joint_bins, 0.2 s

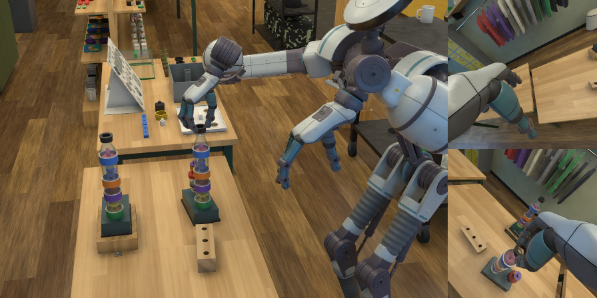R joints 92 51 -49 125 57 -98 57, 661 -177 362, -1 1 -100, 100 5 -1, 32, tips 21 30 153, 34 82 155, 8 82 154. L joints 102 75 -44 110 77 -89 30, 662 458 503, 1 0 -100, -100 0 -1, 119, tips 22 14 152, 30 -130 154, 6 -130 154. Torso joints 449. Base. Camera 1311 1374 1123, -38 -81 -45, -90 43 -1

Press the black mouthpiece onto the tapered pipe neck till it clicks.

126 129 127 129 126 130 128 36 128 128 128 128 128 128 128 128 128 128 128 128 128 128 128 128 255 128 128 128 128 128 128 128 128 128 128 128 128 128
